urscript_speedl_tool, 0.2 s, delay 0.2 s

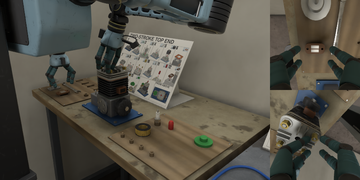R -105 217 843, -30 95 9, -30 0 -96, 19, tips 19 -17 131, 19 18 131, -19 18 131, -19 -18 131. L -341 349 1067, 0 100 0, 76 0 65, 64, tips 18 40 131, 19 -40 131, -19 -40 131, -19 40 131. Base. Camera 412, 0 34 94, 100 0 0

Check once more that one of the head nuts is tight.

speedl(in_tool([0.000, 0.000, 0.000, 0.00, 0.00, 0.00]), a=5) # right
rq_move(236) # right
set_thumb([0.000, 0.005, 0.000]) # right
set_index([0.000, 0.000, 0.000]) # right
set_middle([0.000, 0.000, 0.000]) # right
set_ring([0.000, 0.000, 0.000]) # right
speedl(in_tool([0.000, 0.000, 0.000, 0.00, 0.00, 0.00]), a=5) # left
rq_move(109) # left
set_thumb([0.000, 0.000, 0.000]) # left
set_index([0.000, 0.000, 0.000]) # left
set_middle([0.000, 0.000, 0.000]) # left
set_ring([0.000, 0.000, 0.000]) # left
set_base([0.000, 0.000, 0.00])
